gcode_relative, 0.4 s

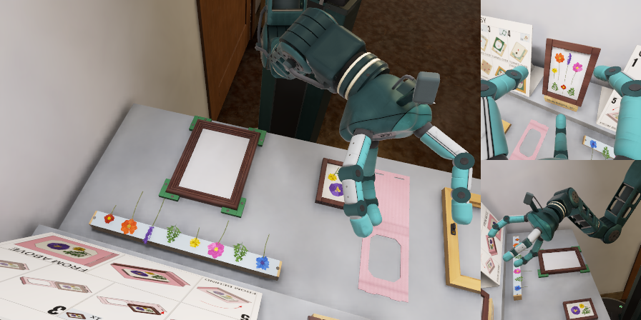R 483 401 352, 67 60 -44, 42 -79 -45, 105, tips 0 -61 152, 53 31 153, -53 30 153. Base. Camera 718 349 714, -45 -31 -84, -58 81 0

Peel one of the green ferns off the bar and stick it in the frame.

G91 G1 X1.4 Y-7.2 Z-9.4 A-1.3 B1.8 C-0.7 S102.4
M100 (thumb) 0.0 3.1 0.0
M100 (index) -2.5 -0.9 -1.0
M100 (middle) 1.5 -0.9 -1.0
